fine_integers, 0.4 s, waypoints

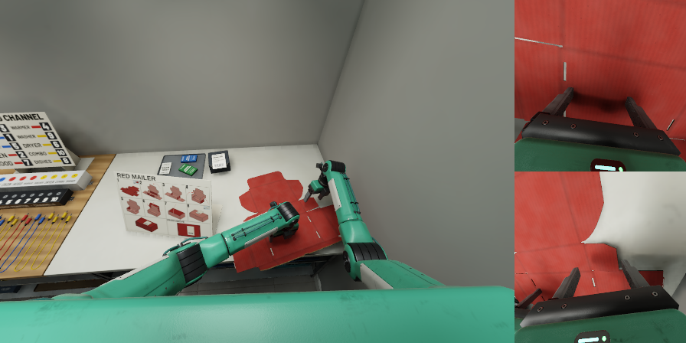R 625 -297 59, -7 23 -97, 28 -93 -24, 80. L 456 -125 15, 0 0 -100, 29 -96 0, 100. Base. Head -2 49. Camera 131 -3 852, 65 -2 -76, -3 -100 0
62505,-29685,5896,-28740,-4207,582,7977,45600,-12490,1481,31076,4534,-44,9978,0,0,0,-271,8602

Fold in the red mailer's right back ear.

62338,-28911,3956,-26945,-3975,862,7977,45530,-12349,376,31061,4445,3,10010,0,56,5,-247,8605
